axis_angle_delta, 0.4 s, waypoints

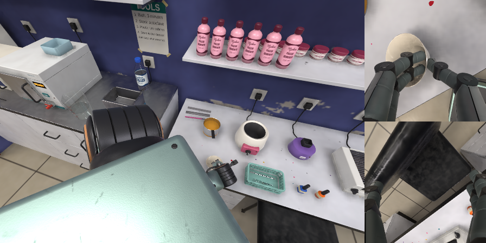R 544 -238 969, 0 0 -100, 0 100 0, 126, tips 0 -75 146, 12 74 147, -12 74 147. L 411 286 836, 34 37 -86, 8 -93 -36, 0, tips 0 9 144, 12 -8 146, -12 -7 147. Camera 88 69 1611, 29 58 -76, 89 -46 0

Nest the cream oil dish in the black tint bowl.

right position: 0.0 0.0 0.0
left position: 12.4 2.0 10.3; rotation: -0.97 -0.08 -0.22 5.5; thumb: 0.0 -1.8 -1.0; index: 0.0 1.6 -0.8; middle: 0.0 1.5 -0.8
